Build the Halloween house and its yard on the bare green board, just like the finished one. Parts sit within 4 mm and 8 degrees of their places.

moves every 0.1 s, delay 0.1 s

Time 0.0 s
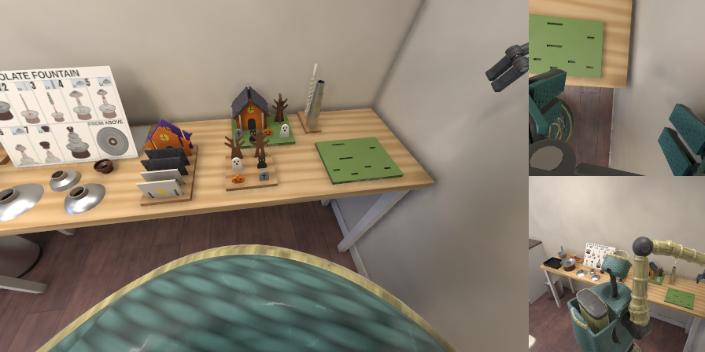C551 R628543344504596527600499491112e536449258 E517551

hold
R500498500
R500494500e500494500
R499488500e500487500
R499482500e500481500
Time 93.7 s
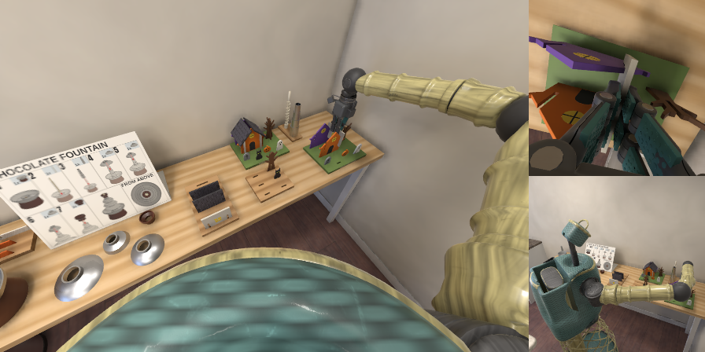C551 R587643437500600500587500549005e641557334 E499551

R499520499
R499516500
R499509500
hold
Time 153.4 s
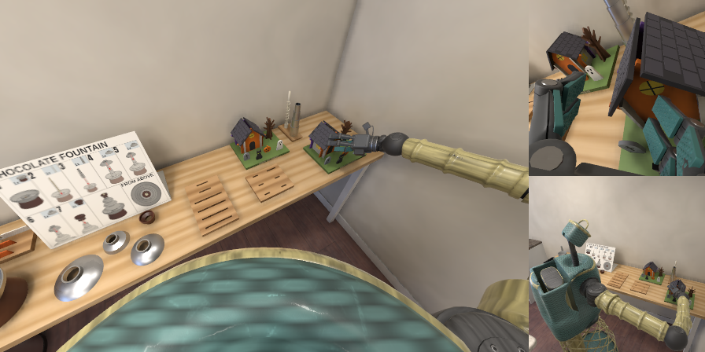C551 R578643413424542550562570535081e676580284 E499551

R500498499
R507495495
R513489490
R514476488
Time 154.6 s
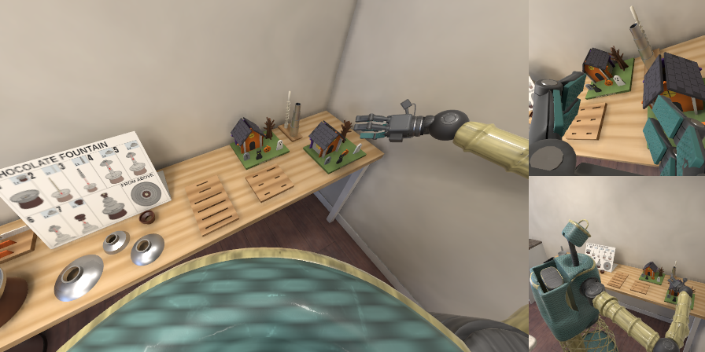C551 R590607393425542551563570534081e683572257 E499551

R503499489500499501500
R501505496
hold
hold
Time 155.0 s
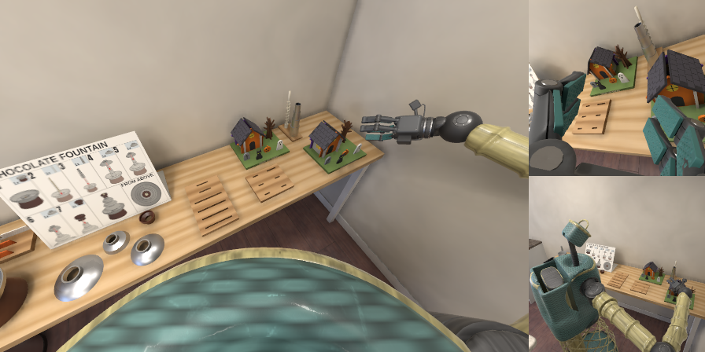C551 R592606389424542550562571535081e684573250 E499551

hold
hold
hold
hold
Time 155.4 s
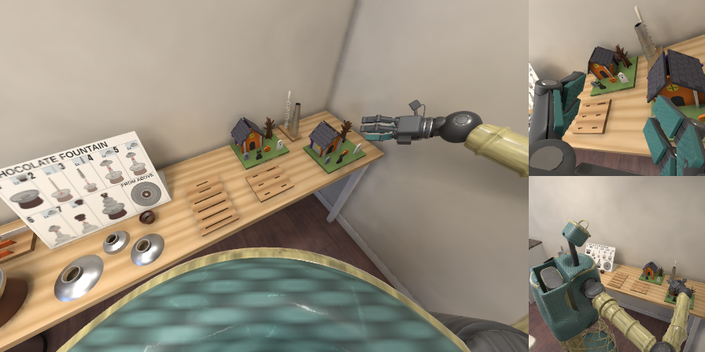C551 R592606389424542550562571535081e684573250 E499551

hold
hold
hold
hold
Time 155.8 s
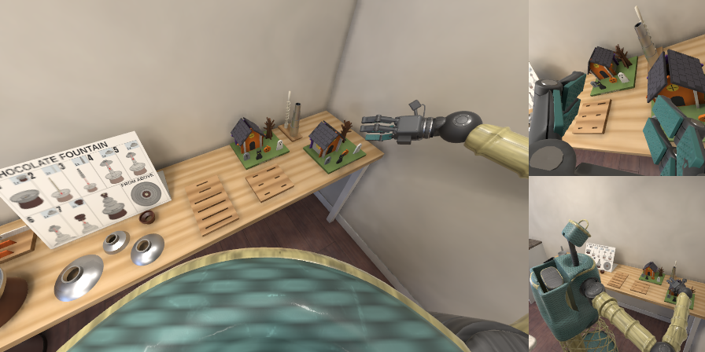C551 R592606389424542550562571535081e684573250 E499551

hold
hold
hold
hold
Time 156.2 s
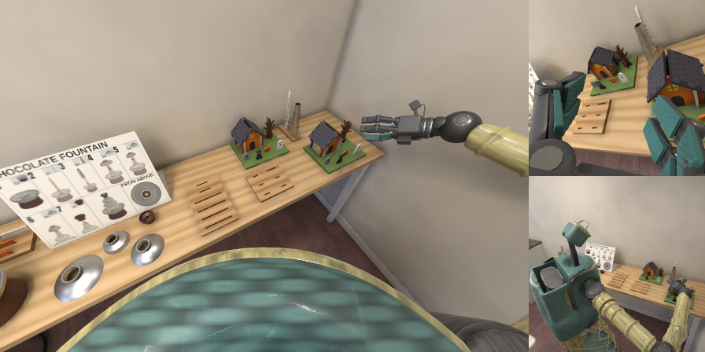C551 R592606389424542550562571535081e684573250 E499551

done
